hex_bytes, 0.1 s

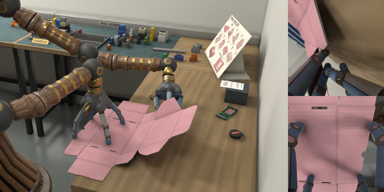R -176 844 1218, 5 100 -2, -45 4 89, 195, tips 0 -111 178, 110 0 178, 0 110 179, -111 -1 179. L 128 815 1263, -3 54 -84, 2 84 54, 0, tips 0 -27 161, 33 -5 190, -1 -36 191, -32 -4 190. Base. Camera 1707, 1 49 87, 100 -2 0

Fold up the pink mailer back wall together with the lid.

8008008008008008000008008008008008008007FD80B7F48008008008777917B47C387C860FFF8007E87E08008008008008197FF800800800800800800
